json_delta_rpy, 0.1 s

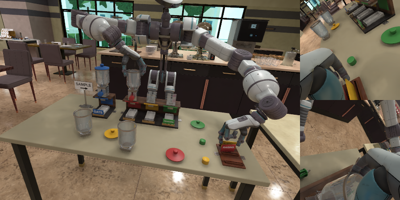R 575 -134 1048, 27 17 -95, -51 86 1, 79, tips 21 8 153, 30 107 155, 6 108 154. L 808 437 809, 0 -2 -100, -6 100 -2, 41, tips 21 -16 153, 21 -100 155, 9 -55 80. Base. Camera 1546 116 1316, -91 -13 -41, -16 98 6

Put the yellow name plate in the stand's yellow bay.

{"right": {"position": {"x": -0.1, "y": 0.0, "z": 2.7}, "grip": 0.54}, "left": {"grip": 0.23, "middle": {"middle_x": 0.0, "middle_y": -1.0, "middle_z": -1.4}}}
